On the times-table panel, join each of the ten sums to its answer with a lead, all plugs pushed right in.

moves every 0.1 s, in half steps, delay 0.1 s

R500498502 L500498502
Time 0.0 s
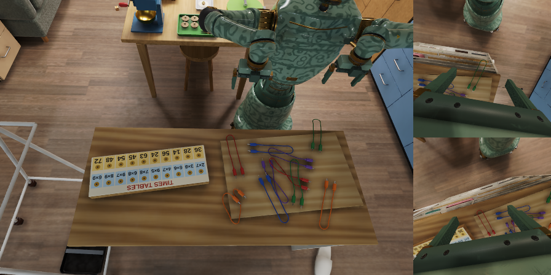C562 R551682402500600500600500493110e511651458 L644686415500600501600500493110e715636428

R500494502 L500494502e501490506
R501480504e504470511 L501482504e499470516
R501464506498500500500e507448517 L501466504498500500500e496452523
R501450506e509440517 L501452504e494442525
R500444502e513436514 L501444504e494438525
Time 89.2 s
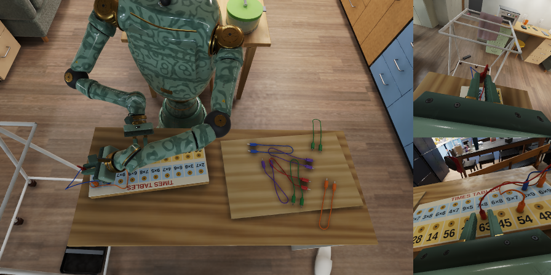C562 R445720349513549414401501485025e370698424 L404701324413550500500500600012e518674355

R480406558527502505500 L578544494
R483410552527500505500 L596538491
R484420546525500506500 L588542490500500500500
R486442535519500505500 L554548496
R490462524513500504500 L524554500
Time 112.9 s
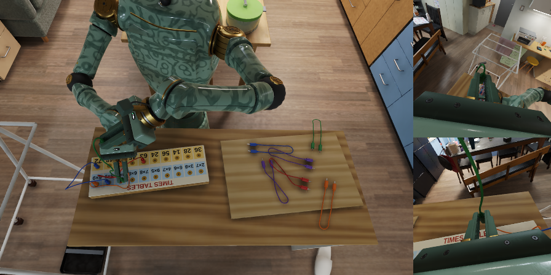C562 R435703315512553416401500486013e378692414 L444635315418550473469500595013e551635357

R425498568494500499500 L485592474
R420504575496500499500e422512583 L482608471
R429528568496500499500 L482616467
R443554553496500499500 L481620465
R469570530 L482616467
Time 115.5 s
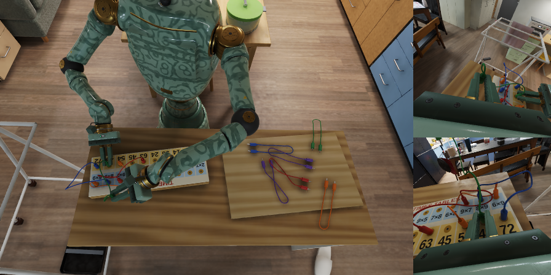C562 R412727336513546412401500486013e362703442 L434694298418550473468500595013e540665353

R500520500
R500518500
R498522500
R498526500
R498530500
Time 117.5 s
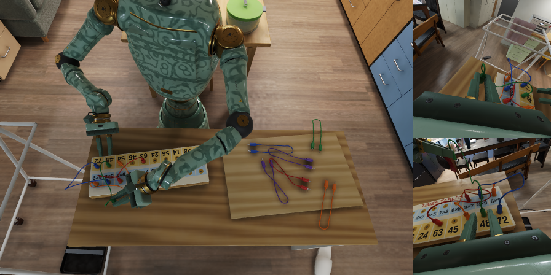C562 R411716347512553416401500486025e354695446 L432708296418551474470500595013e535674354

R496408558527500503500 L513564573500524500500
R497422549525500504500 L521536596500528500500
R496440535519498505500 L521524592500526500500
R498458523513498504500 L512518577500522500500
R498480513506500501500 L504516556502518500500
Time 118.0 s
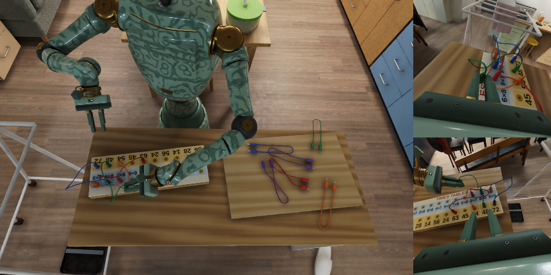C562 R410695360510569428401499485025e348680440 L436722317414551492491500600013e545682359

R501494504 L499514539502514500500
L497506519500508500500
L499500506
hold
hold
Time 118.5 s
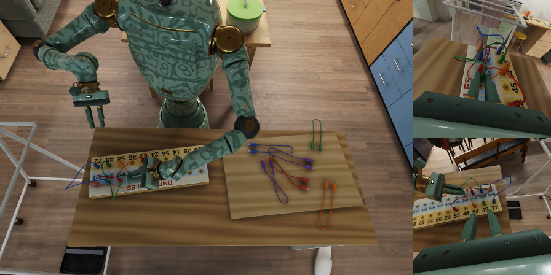C562 R410694361510570430401500485025e348679439 L436724324414551500500500600013e546684360

hold
L502500502500500502500
L505502503
L505506503
L502510502
L500510502
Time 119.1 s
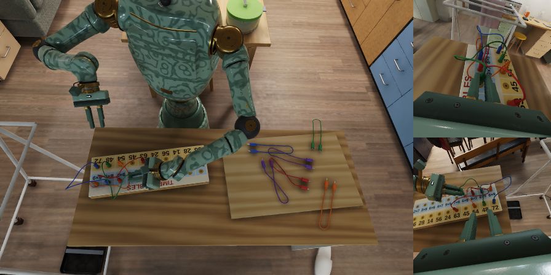C562 R410694361510570430401500485025e348679439 L437725324414550500500500600013e546685360

L498510502
L500510502
L502512500
L502514500
L502514500
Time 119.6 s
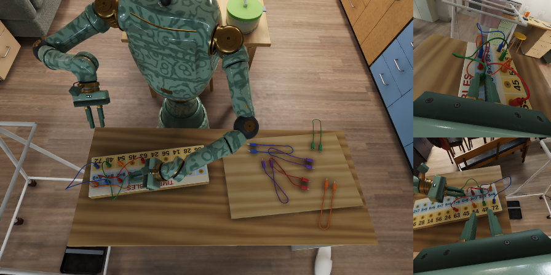C562 R410694361510570429401500485025e348679439 L437728325413550500500500600013e546687361

L502516500
L502518500
L502518500
L502520500
L502524500
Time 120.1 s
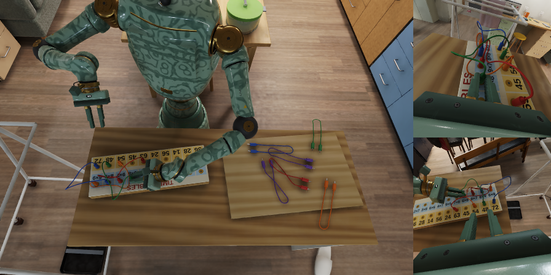C562 R410694362510570429401499485025e348679439 L437729325413549500500500600013e545688362

L502530500
L502532500
hold
L502532500
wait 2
L502516500
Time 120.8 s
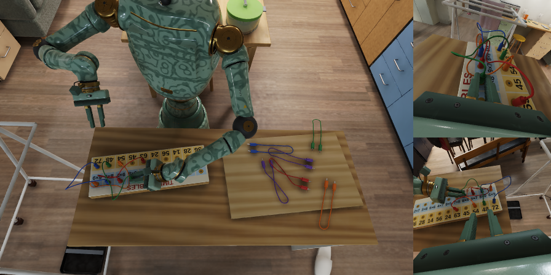C562 R410694362510570429401499485025e348679439 L437729325412547500500500600013e545689362

L502504500501500492513
L502502500501500494500
L502500500
hold
L500496502
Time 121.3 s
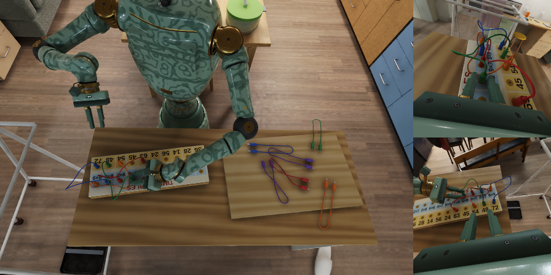C562 R410694361510570429401500485025e348679439 L437729324413550500500500600026e545688361

L508492501500500500500
L518484501500500502500e520488500
L525476502
L527470501499500504500
L529456501
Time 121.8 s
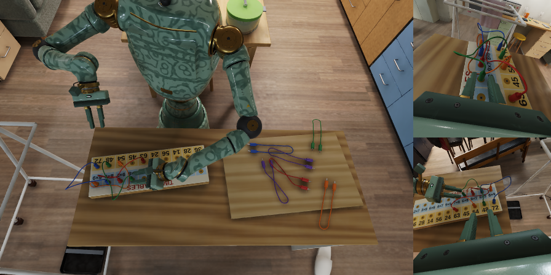C562 R410694361510570429401500485025e348679439 L441725324413549500500500600026e551685362

L535438502
L545416502501502496500
L557408502500502490500
L586422501499506472500
L614446500500510453500
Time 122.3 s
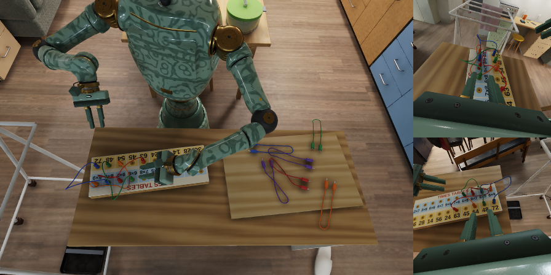C562 R410694361510570429401500485025e348679439 L454706324415553500501500600026e564670362

L633464496500512441500
R502498502 L644480496498512433500
R516498499502500500500 L648490496495512430500
R532498496504498501500 L650496497493514428500
R548498495504496501500 L652500497493514430500
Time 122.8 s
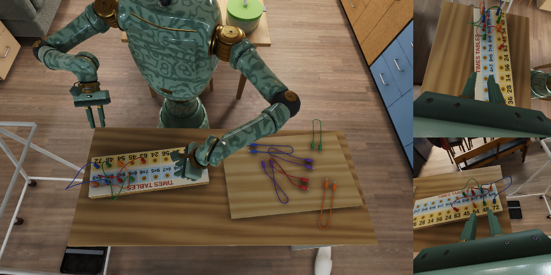C562 R412694361510571430401500485025e350679435 L492698323459591504511501599026e573650365

R560498495506496501500 L652502495493512436500e520450519
R564498495506496501500 L650504495492510443500
R566498494506496501500 L650504497490510447500
R566498494506496501500e546498439 L648508498491508453500
R566496494506496501500 L648508496493508461500
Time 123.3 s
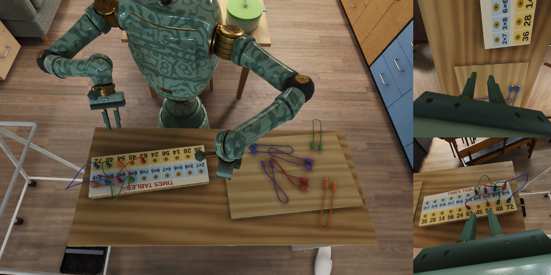C562 R429693359512575435402500481025e361678419 L533699322511599497522501598026e582642373

R566498494506496501500 L644510496494506467500
R568496494506494501500 L644510496493506471500
R566498494506496501500 L640512497494506477500
R564498496506496501500 L637514495496504480500
R564498495506496501500 L639518495497502482500
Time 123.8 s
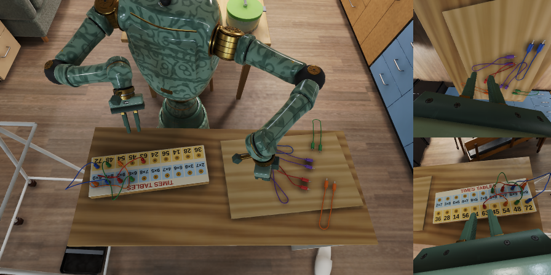C562 R447693357514579440403500477025e375673406 L572702320535593489527501596026e594648387

R566498494506496501500e559492467 L635520496498502486500
R564498495504494501500 L630524499498504486500
R560498495504494501500 L620530499496504487500
R548498495504496501500 L597538499496502489500
R534496498 L569544498499502492500
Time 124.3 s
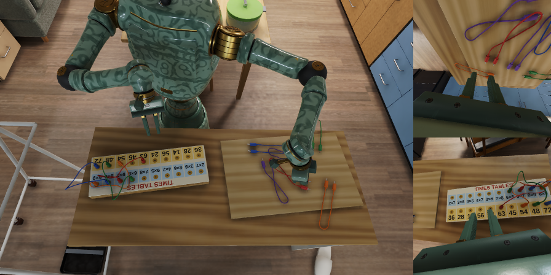C562 R465693355515583446404500473025e390670398 L606710319545588486530500596026e600654397

R518498499502498500500 L538552499
L514552499
L504544501
L500532502
L500518502
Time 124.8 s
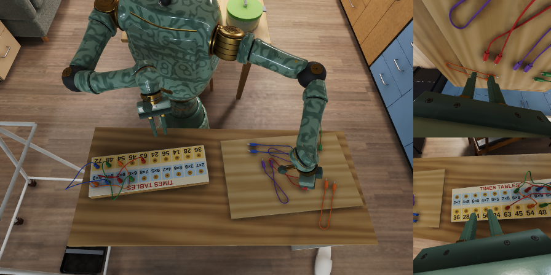C562 R468693355516583447404500472025e392670397 L613723319548587485530500595026e599654395

hold
hold
hold
L496514501
L492532503
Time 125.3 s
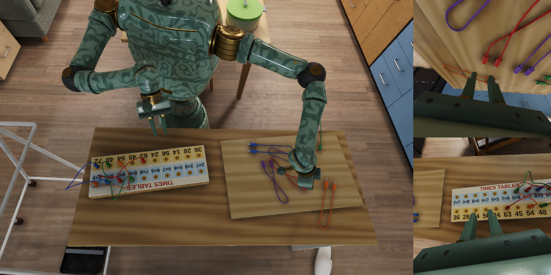C562 R468693355516583447404500472025e392670397 L613726319547587485531500595026e599654395

L492546503500500498500
L492550503
L494542503498500500500
L498530502
L500514500
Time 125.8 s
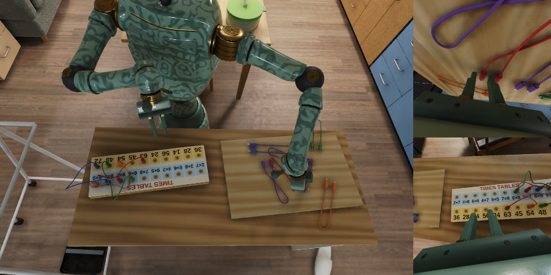C562 R468693355516583447404500472025e392670397 L611738319548586485530500595026e597655391

L500502500500500500475
L500498502
hold
hold
hold
hold
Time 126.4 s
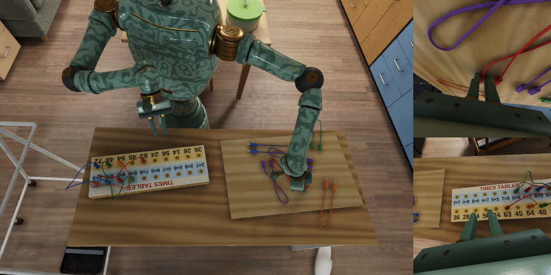C562 R468693355516583447404500472025e392670397 L612738319548586485530500595012e597655390

R500498502500500500520
L500488500
L500472500
L498446502500500502500
L498422502
L500400502503500506500
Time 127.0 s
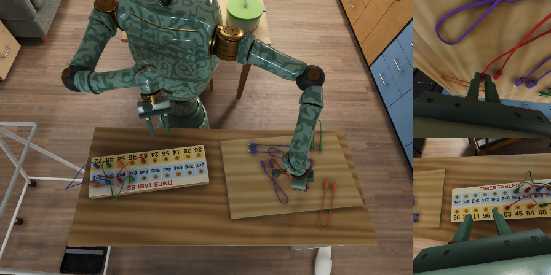C562 R468693355516583447404500472045e392669397 L611729320547587484530501595012e599655395

L500382502504500509500
R500500500 L500374502504500513500
L498374502507500517500
L490374502510498521500
L480372500511498525500
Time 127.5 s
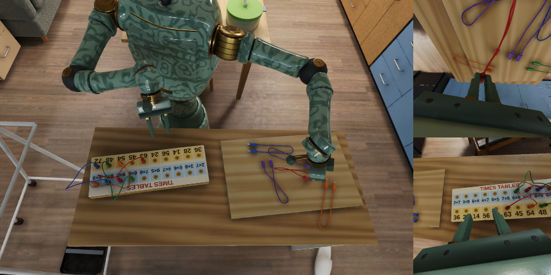C562 R468693355516583447404500472045e392670397 L611696320535593488531501595012e600652397

L465374500509500527500
L449376501509500527500
L433374502509500525500e466430457
L419372500509502525500e460398469
L409372502509502527500e449384475
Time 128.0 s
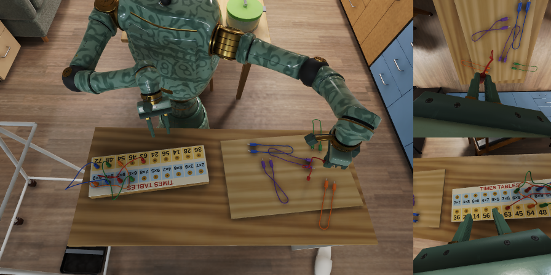C562 R468693355516583447404500472045e392670397 L597662319511599496531501595012e592635387

L397374504509500527500e436384481
L385390503509500525500e428396485
L376408502507498527500e432422484
L370436501507500527500
L370466501509500527500
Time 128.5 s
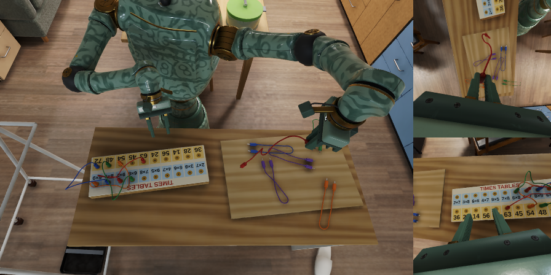C562 R468693355516583447404500472045e392670397 L567632320486599504530500595012e575611382

L370486501509500529500
L372498501507500529500
L372502501507500529500
R500500500498500498500 L374502502509500529500
R501506494491500497500 L380502501509500529500e479532465
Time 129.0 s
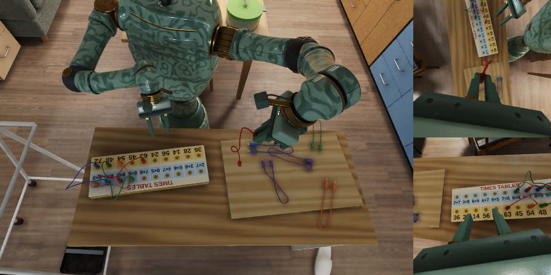C562 R468693355516583447404500472045e392670397 L531629321462592512530500595012e569617373

R501512486485500497500 L388502500507500529500
R504520477479500494500 L398500500507498527500
R505524471472500491500 L407500501507498527500
R505526469468500490500 L413500502507500529500
R505526469468500492500 L421500500507498529500
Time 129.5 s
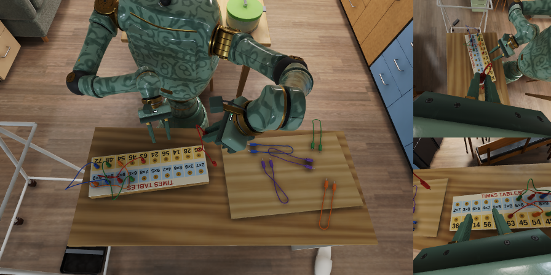C562 R469698349520571432404500472045e390682402 L501630321441579519531500595012e563625365

R507524470468500492500 L433502498507492529500
R505524473470500491500 L443502498507488529500e505550485
R504520477476500492500 L451500499505478528500e519552493
R503512483483500495500 L457498500502470524500e531548503
R501504494 L467498500502470520500
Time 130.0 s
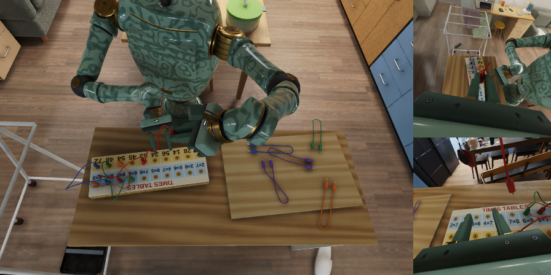C562 R470704341524549416404500473045e388690406 L484630321422560515519500598012e565637362

L476498500501472518500
L486498501500478512500
L492498501499486508500
hold
R500500500
